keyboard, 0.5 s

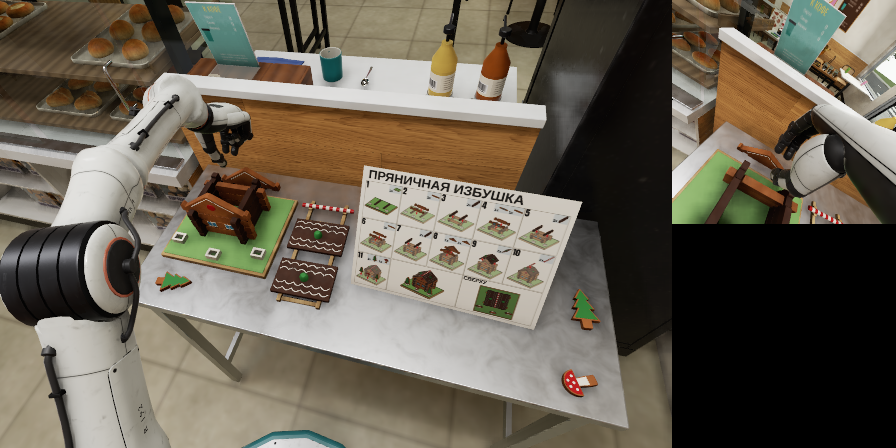R -348 650 738, -9 100 2, 25 0 97, 26, tips 21 43 177, 34 90 178, 9 90 178, -14 57 94, -31 55 84. Base. Camera 837, -7 80 60, 100 9 0

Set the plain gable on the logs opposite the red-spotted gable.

> d8 f64 w53 k2 l4
